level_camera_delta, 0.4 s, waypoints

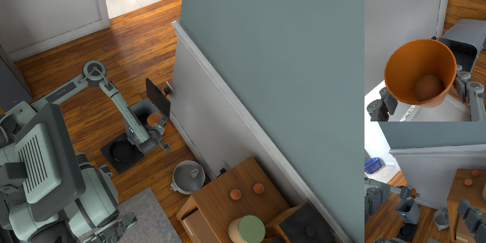R -7 756 44, 41 37 83, 73 41 -54, 116. L 14 1173 533, 16 71 68, -50 65 -57, 73. Camera 1757, 9 90 43, 99 -10 0

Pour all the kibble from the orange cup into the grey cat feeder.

R500500500 L525432431471502480497
